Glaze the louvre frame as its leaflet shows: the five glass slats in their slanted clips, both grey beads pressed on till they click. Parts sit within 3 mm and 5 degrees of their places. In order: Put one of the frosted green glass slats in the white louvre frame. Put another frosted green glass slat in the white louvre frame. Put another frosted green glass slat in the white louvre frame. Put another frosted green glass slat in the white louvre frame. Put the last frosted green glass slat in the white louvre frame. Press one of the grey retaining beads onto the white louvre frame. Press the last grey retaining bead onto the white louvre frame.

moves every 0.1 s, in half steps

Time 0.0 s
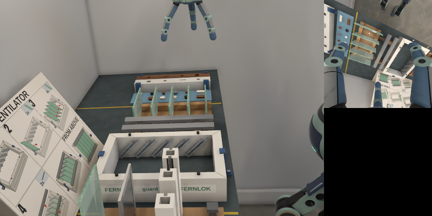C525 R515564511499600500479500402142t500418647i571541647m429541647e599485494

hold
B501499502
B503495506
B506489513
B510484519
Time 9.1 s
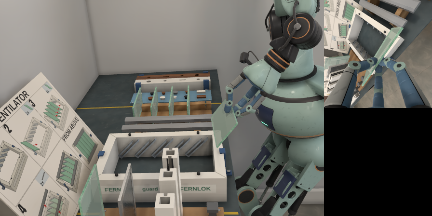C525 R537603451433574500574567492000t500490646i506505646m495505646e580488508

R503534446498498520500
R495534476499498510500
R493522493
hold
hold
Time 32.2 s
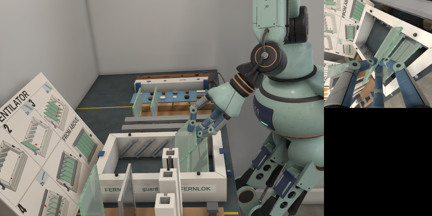C525 R512611447428569499569572491000t500490646i505505646m495505646e569497497

R501500501
hold
R499502501500500503500
R496504502500498506500
R492508500500498506500
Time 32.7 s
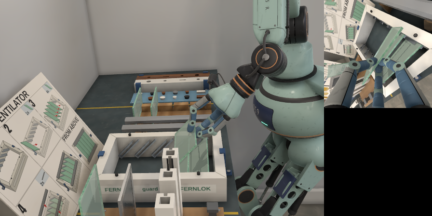C525 R511612447427568498568573492000t500490646i505505646m495505646e569498496

R487512502
R487510505501500501500
R492508506
R493506505
R491508498504504501500
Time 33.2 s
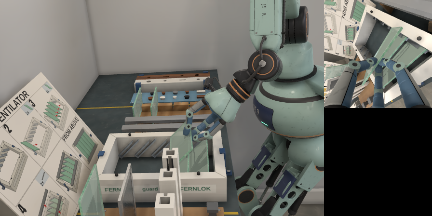C525 R508614448426567498567574492000t500490646i505505646m495505646e567500494

R490510493506506500500
R490510493506506500500
R493508496506504500500
R496508496503502500500
R497510497
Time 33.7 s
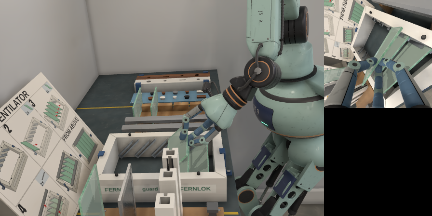C525 R506617447426567505567574493000t500490646i505505646m495505646e565503490

R496510499
R492510500
R487514502
R489512501
hold
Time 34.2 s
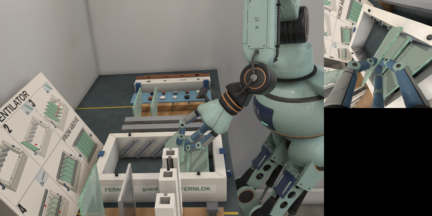C525 R503620447426567505567574493000t500490646i505505646m495505646e563506488

hold
R501500501
hold
R499502501
R490510502
R482518502
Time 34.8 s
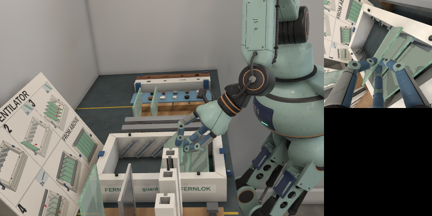C525 R502622447426567505567574493000t500490646i505505646m495505646e562506488

R477522501
R479524502t500517490i481488485m519488485
R479522502t500505498i494496497m506496497
R483520501t500499500i501501500m499501500
R490512502t500497500i503502500m497502500
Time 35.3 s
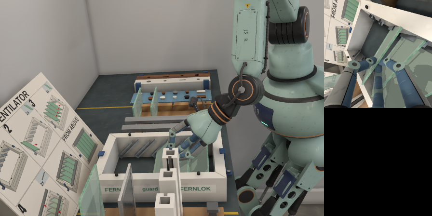C525 R496627448426567505567574493003t500488647i506505647m494505646e558511486

Rt500496499i505503500m495503500
Rt500495499i507504500m493503500
Ri508504500m492503501
Rt500499500i508504500m493503501
R508494497500500494500t500501500m494503501
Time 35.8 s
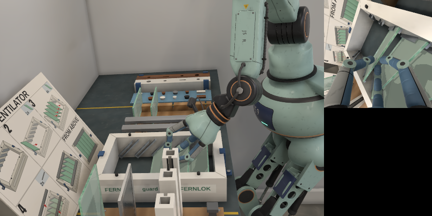C525 R496627448426567505567574493016t500482646i513506646m486507646e557511486

R517482496498500487500t500500501i506506501m494504501
R521470498498500482500t500499500i505506501
R518460501497500476500t500499500i501502501m500501500
R516450501499500469500i498499501m503499500
R512440505497500465500i497497500
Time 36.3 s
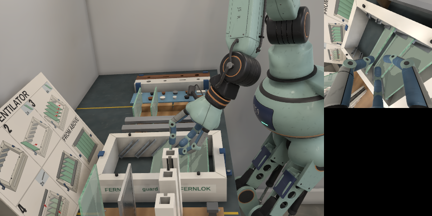C525 R501619447441580504580560492024t500482647i519511647m482510647e561502495

R500448533497500465500i497498500
R486464569497500468500
R475482593497500473500
R471492606499502477500
R471494609500502479500
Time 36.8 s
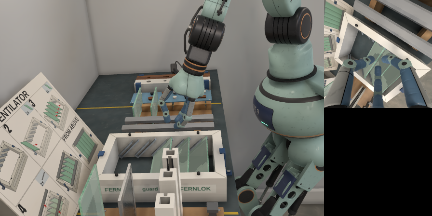C525 R498611466464593501593536491020t500482647i516509647m484509647e561493513

R471496609500500479500
R471496606499500480500
R470496610500500479500
R472496607500500479500
R471498606499500480500
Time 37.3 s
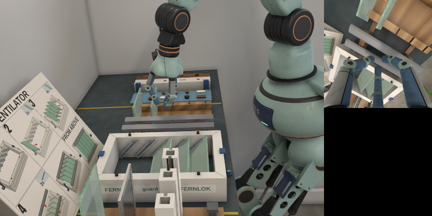C525 R490610496483599500598517490020t500482647i516509647m484509647e558491526

R469498608499500480500
R471498609502500480500
R475508602501500484500
R477520593501500487500
R485526573
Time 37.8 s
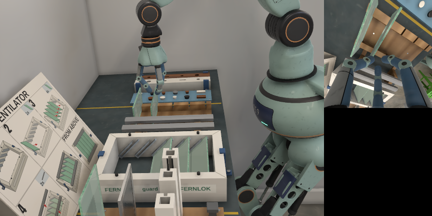C525 R483612524499600499600501490020t500482647i516509647m484509647e550494534

R490528553
R496518529
hold
hold
hold
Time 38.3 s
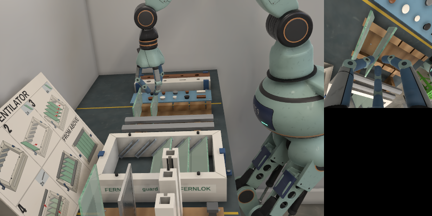C525 R482616532500600500600500490020t500482647i516509647m484509647e547496536

R500502500
R500506500
R500520500
R500532500t500505500i495497500m505497500
R500534500
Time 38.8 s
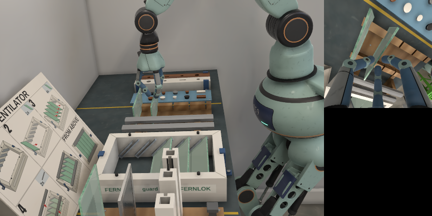C525 R482620532500600500600500490019t500483647i515509647m485509647e544497536

R500526500t500505500i495497500m505497500
Rt500505500i495497499m505497499
Rt500505500i495497499m505497499
R500500500t500499500i497498500m505497500
Rt500499499i500499499m505496499
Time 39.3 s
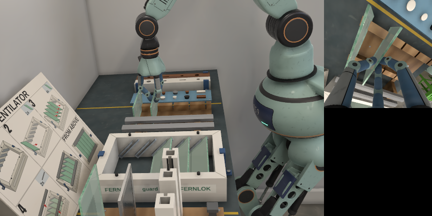C525 R482623532500600500600500490007t500488648i509506647m491506648e542499536

Rm506496499
Rt500511496i490494494m509494494
Rt500520491i479488486m519488485
Rt500526485i472484478m527484476
R500494500m526483476
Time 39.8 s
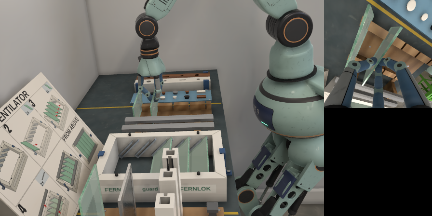C525 R482623532500600500600500490001t500489647i506505645m495505646e542499536

R500480500i475484479
R500466500i475484479
R500462500m525483477
R500452500
R499434499
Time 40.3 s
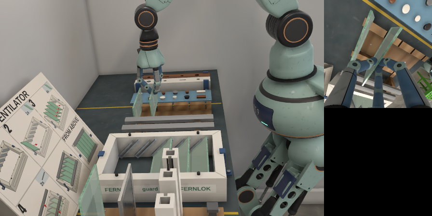C525 R482615532500600500600500490000t500490646i506505645m495505646e547495536

R501420490
R507418471499500504500
R515430446499500510500
R525464420501498517500
R530494402501498520500
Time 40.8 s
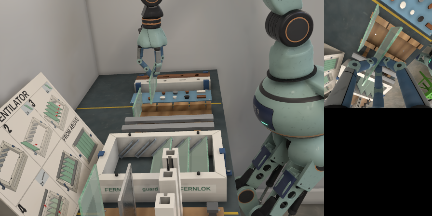C525 R485597521492600500599508491000t500490646i506505645m495505646e561488535

R531504395500500521500
R529506397498500523500
R531508398498500523500
R531508398498500526500
R532510397498498528500
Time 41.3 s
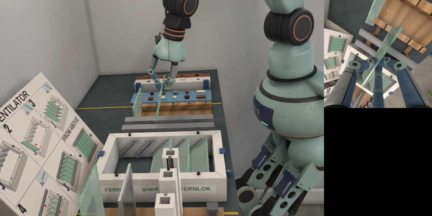C525 R493599492470595500595530491000t500490646i506505645m495505646e569486529

R532512397499498531500
R532514397500500533500
R531514395499500534500
R528514398497500536500t500524485m525484477
R527518400496498537500
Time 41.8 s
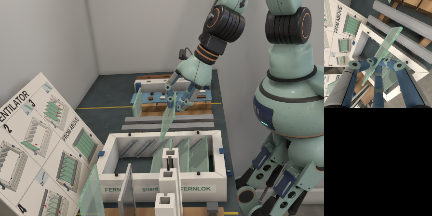C525 R501602464443582500582557491000t500490646i506505645m495505646e568489515

R516526409497498536500
R500534429498500528500
R483538465498500514500
R480532492
R486514503499500501500
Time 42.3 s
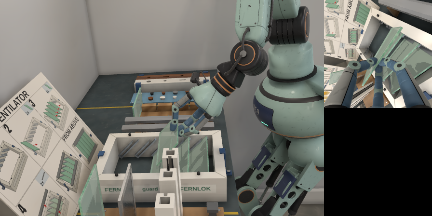C525 R500610448428569499569572491000t500490646i505505645m495505646e564498498

hold
hold
R499500501
R497502500
R494504500502500504500
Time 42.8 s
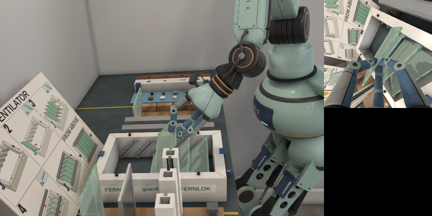C525 R499611448427569499569572491000t500490646i505505645m495505646e564499498

R492508500502500507500
R487512502
R486512503
R490508505
R493506505501502501500
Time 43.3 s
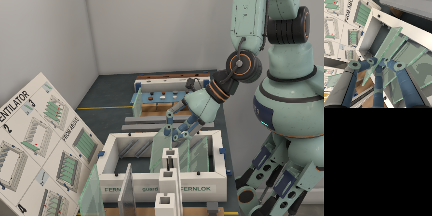C525 R496614449425567499566574491000t500490646i505505645m495505646e561501496

R492508500504504501500
R491510495506506500500
R491508492506506500500
R493508493506506500500
R496510496
